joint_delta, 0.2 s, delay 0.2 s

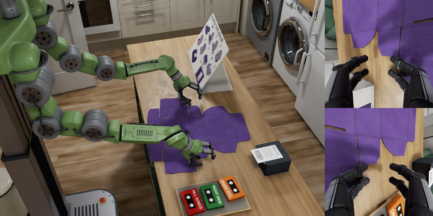R joints 9 0 66 14 33 -56 2, 685 -216 902, 57 13 -81, 82 -11 56, 49, tips 18 -33 147, 18 33 146, -18 32 146, -18 -31 146. L joints 5 29 18 43 41 -70 -3, 742 191 903, 51 -28 -81, -82 11 -56, 50, tips 18 33 147, 18 -33 147, -18 -33 147, -18 31 146. Torso joints 800. Base. Camera 366 -1218 2112, 11 75 -66, 98 -19 -5

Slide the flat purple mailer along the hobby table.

R500505492498499504498501t500500500i500500500m500500500r500496501 L499503495495496504498500i500500500m500500500r500504501 B500500500
